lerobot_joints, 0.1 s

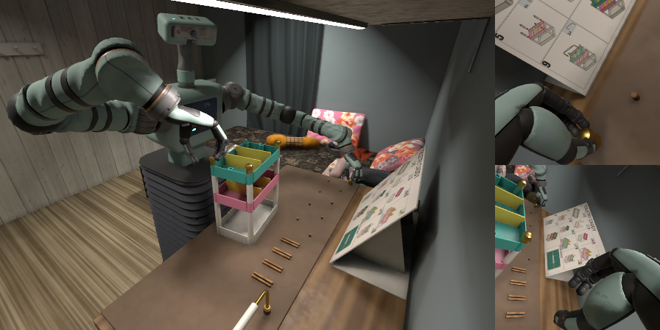R joints 83 97 -56 93 153 -83 -10, 485 -353 1178, 6 7 -100, 61 79 9, 30, tips 13 18 104, 18 61 105, 4 61 105. L joints 52 53 -42 63 91 -56 2, 635 344 844, 0 0 -100, -92 40 0, 12, tips 12 -26 104, 17 -51 106, 3 -52 105. Torso joints 248. Base. Camera 815 -660 1374, -53 72 -44, 81 59 -2
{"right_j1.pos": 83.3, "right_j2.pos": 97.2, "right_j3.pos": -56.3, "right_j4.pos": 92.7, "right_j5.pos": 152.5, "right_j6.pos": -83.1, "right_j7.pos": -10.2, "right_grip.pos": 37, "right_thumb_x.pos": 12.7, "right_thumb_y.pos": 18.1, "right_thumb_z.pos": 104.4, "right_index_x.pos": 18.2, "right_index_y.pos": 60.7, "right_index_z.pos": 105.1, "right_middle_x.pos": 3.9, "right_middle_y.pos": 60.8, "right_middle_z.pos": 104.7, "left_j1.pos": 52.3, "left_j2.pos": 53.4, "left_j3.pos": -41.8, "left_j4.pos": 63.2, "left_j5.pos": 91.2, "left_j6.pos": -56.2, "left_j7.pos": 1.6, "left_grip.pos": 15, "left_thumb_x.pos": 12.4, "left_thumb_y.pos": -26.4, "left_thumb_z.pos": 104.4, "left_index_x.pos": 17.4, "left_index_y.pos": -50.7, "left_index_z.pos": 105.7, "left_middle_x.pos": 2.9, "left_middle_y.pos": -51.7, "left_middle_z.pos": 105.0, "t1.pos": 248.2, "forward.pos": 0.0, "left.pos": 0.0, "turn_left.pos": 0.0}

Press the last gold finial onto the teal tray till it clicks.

{"right_j1.pos": 83.3, "right_j2.pos": 97.3, "right_j3.pos": -56.3, "right_j4.pos": 92.8, "right_j5.pos": 152.6, "right_j6.pos": -83.0, "right_j7.pos": -10.2, "right_grip.pos": 37, "right_thumb_x.pos": 12.8, "right_thumb_y.pos": 18.2, "right_thumb_z.pos": 104.4, "right_index_x.pos": 18.2, "right_index_y.pos": 61.4, "right_index_z.pos": 105.1, "right_middle_x.pos": 3.9, "right_middle_y.pos": 60.8, "right_middle_z.pos": 104.7, "left_j1.pos": 52.8, "left_j2.pos": 57.1, "left_j3.pos": -41.3, "left_j4.pos": 70.4, "left_j5.pos": 93.5, "left_j6.pos": -60.3, "left_j7.pos": 4.8, "left_grip.pos": 0, "left_thumb_x.pos": 14.4, "left_thumb_y.pos": -42.4, "left_thumb_z.pos": 99.4, "left_index_x.pos": 16.7, "left_index_y.pos": -40.3, "left_index_z.pos": 102.3, "left_middle_x.pos": 3.3, "left_middle_y.pos": -46.8, "left_middle_z.pos": 103.1, "t1.pos": 248.3, "forward.pos": 0.1, "left.pos": 0.1, "turn_left.pos": 0.0}
